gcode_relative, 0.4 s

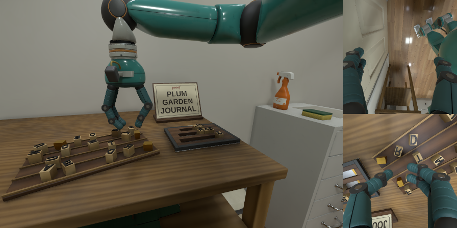R 486 -243 81, -1 0 -100, 70 71 0, 26, tips 0 -22 146, 12 21 147, -12 20 147. L 194 339 276, 1 1 -100, -50 -87 -1, 126, tips 0 75 145, 12 -74 147, -12 -74 147. Base. Head -46 16. Camera 169 -67 200, 67 -69 -27, -72 -70 0

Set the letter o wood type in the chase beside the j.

T1 G91 G1 X53.0 Y85.6 Z0.0 A0.1 B-0.4 C-30.1 S25.6
